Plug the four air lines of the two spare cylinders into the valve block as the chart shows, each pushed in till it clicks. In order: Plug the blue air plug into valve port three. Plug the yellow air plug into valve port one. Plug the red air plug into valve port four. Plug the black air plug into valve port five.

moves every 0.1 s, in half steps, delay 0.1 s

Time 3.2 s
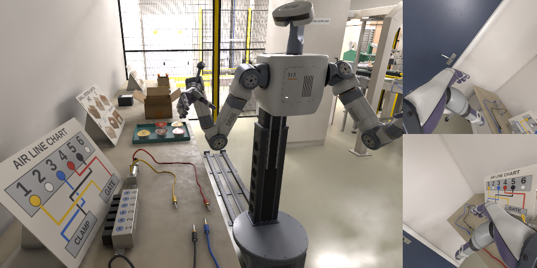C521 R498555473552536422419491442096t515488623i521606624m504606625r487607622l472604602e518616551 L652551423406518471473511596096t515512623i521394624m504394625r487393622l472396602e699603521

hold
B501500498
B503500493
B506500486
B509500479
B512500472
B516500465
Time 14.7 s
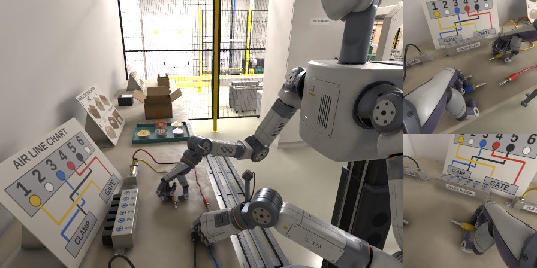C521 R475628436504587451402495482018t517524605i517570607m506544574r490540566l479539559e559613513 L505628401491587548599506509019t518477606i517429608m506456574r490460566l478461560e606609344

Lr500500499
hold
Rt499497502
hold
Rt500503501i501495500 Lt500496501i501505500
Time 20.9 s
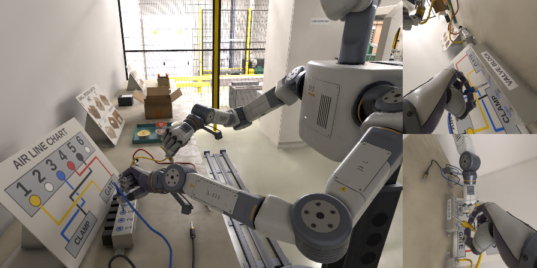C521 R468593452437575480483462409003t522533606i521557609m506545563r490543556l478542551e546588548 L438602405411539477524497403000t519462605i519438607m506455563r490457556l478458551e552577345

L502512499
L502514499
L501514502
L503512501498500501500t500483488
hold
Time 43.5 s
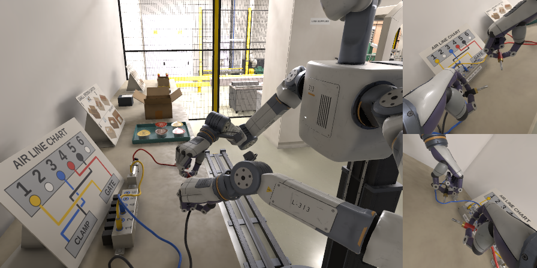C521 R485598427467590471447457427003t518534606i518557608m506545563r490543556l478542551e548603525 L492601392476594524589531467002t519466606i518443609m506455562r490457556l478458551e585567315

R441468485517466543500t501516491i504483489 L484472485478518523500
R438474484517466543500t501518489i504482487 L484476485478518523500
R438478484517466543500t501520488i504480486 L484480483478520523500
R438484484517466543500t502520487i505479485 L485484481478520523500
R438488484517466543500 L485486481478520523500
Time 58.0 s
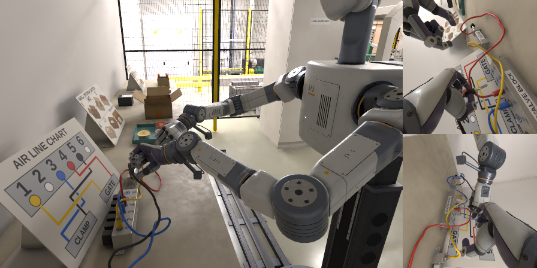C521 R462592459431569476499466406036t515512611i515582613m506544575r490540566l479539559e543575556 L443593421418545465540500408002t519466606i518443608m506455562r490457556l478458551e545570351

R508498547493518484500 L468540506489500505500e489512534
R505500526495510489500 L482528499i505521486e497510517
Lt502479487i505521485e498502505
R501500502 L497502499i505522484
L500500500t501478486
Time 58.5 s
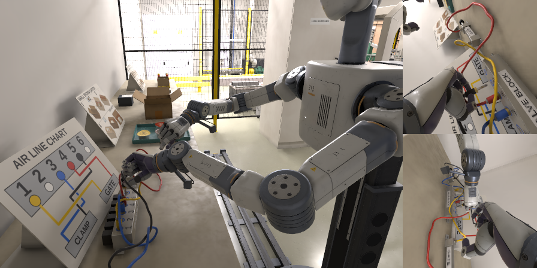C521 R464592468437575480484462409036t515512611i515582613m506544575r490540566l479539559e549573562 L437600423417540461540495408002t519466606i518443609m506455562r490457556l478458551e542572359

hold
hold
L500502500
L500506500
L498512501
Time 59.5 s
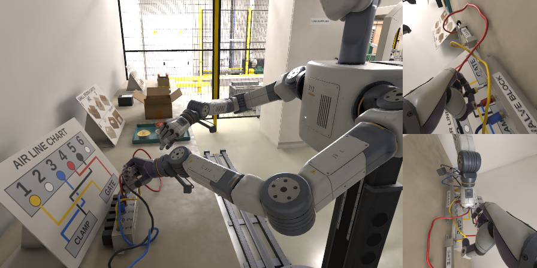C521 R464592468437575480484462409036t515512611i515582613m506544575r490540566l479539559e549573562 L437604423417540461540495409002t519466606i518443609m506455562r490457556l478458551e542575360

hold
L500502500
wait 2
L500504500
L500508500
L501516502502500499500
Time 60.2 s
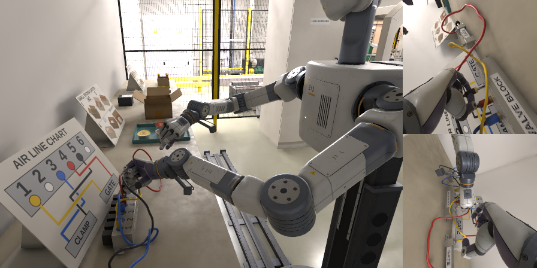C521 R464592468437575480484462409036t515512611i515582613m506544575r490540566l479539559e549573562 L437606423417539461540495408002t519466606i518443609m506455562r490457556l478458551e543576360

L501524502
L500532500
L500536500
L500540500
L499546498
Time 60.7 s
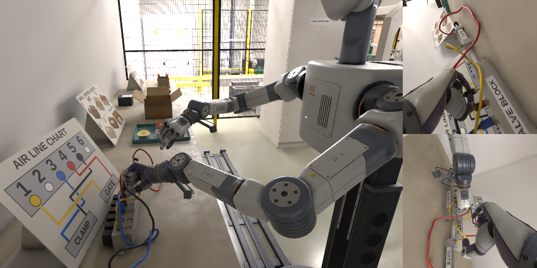C521 R465592468437575480484462409036t515512611i515582613m506544575r490540566l479539559e549573562 L437609423416539462540496408002t517466606i518443609m506455562r490457556l478458551e543578362

L499546498
L499538498
hold
hold
hold
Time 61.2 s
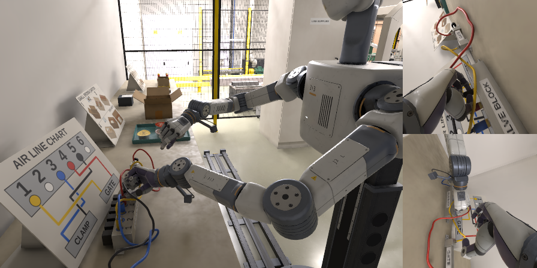C521 R465592468437575480484462409036t515512611i515582613m506544575r490540566l479539559e549573562 L437612423416539462540497408002t515465606i518443609m506455562r490457556l478458551e544580363

L499522498
L499512498
L499502498
L500494500
L500494500
hold
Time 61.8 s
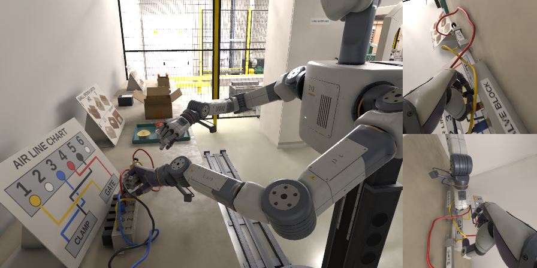C521 R464592468437575480484462409036t515512611i515582613m506544575r490540566l479539559e549573562 L437612423417540462540496408002t516465606i518443609m506455562r490457556l478458551e544579362

hold
L500496500
Lt503479487
Lt502487494i503514491m500501503r500501502l500501501
L500498500t499505504i499493501m500502507r500501504l501501503
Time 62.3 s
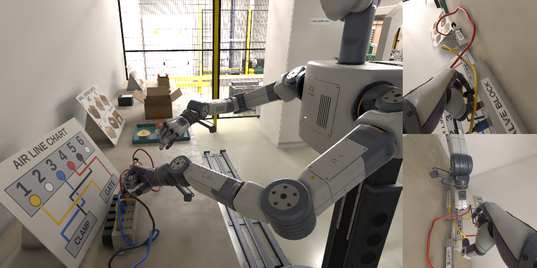C521 R464592468437575480484462409036t515512611i515582613m506544575r490540566l479539559e549573562 L437612423417540462540496408002t517466606i518443609m506455562r490457556l478459551e544579362

Lt498517505i497477503m500499508r500502508l501502507
Lt497521505i497474503m500500509r500501505l500501505
Lt497521502
Lt496517500i499494500r500500502l500500502
Lt496514500
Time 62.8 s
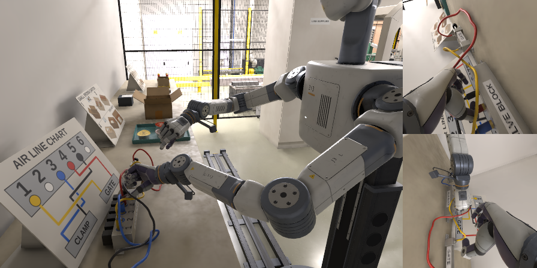C521 R464592468437575480484462409036t515512611i515582613m506544575r490540566l479539559e549573563 L437611425416540462540496408032t516483611i515417612m506456574r490459563l478461557e544579362

Lt497513500i500501500r500500502
L498504486t497512501l500500501
L500504485t497512501r500501501
L505504487t497512501r500501501
L510502489t498512501l501500501
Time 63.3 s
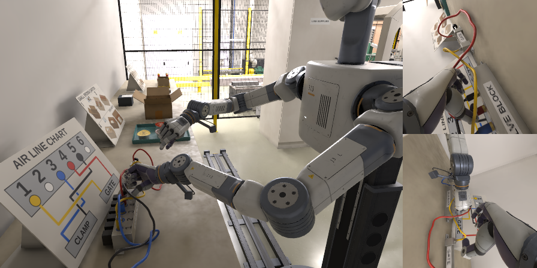C521 R464592468437575480484462409036t515512611i515582613m506544575r490540566l479539559e549573563 L437611425416540462540496408035t515487610i515418612m506456574r490460565l478461559e544579363

L519494494
L528482503
L541464517502500499500t499502500e502488479
L550446523504500498500t500498500
L557432520511500495500t500496500
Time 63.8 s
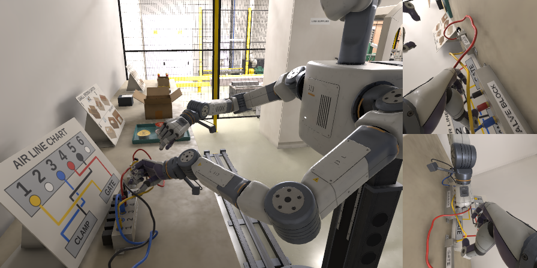C521 R464592468437575480484462409036t515512611i515582613m506544575r490540566l479539559e549573562 L444606426417540462540496409045t513497612i515418612m506456574r490460566l479461560e545579359

L564428510520500491500t501495500
L571432492531500486500t502494500
L578440478539502480500t502495500
L585448459547502477500
L587456450548502476500i500500501
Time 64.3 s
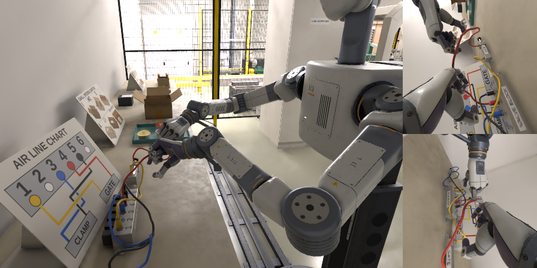C521 R464592468437575480484462409036t515512611i515582613m506544575r490540566l479539559e549573562 L462590426422557474540513409037t515489612i515418612m506456574r490460566l479461560e549575348

L583464445547502479500
L569470449540502482500
L549480462528500485500
L531486477519500489500i500500499
L516494491510500493500
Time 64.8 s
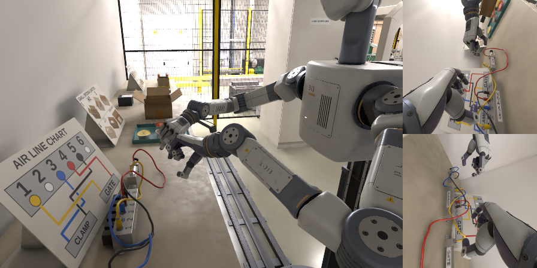C521 R464592468437575480484462409036t515512611i515582613m506544575r490540566l479539559e549573562 L480582415432574497543536417036t515488612i515418613m506456574r490460566l479461560e565573329

hold
hold
hold
hold
hold
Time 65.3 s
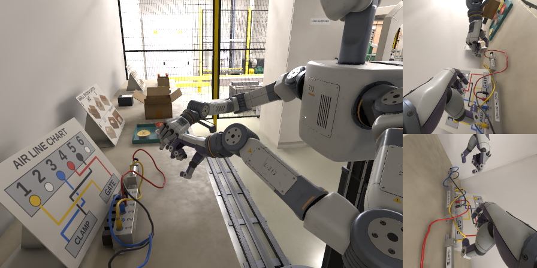C521 R464592468437575480484462409036t515512611i515582613m506544575r490540566l479539559e549573562 L481582414434575499544538418036t515488612i515418612m506456574r490460566l479461560e567572327

hold
hold
hold
hold
hold
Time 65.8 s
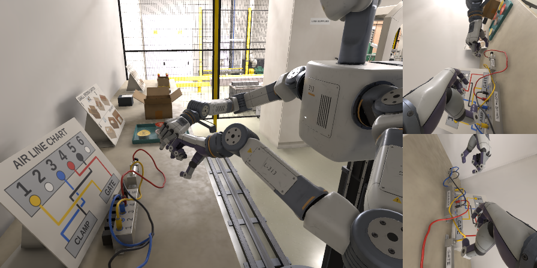C521 R464592468437575480484462409036t515512611i515582613m506544575r490540566l479539559e549573562 L481582414434575499544538418036t515488612i515418612m506456574r490460566l479461560e567572327

done
